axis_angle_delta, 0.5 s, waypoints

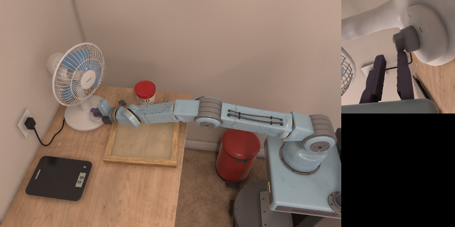R 942 -76 947, 94 -17 -29, -28 6 -96, 18. Base. Camera 522 674 1945, 7 -62 -78, -99 -12 0

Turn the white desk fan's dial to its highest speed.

position: 0.3 -0.2 -0.1; rotation: -0.96 0.07 0.28 0.2
base: 0.0 0.0 0.0
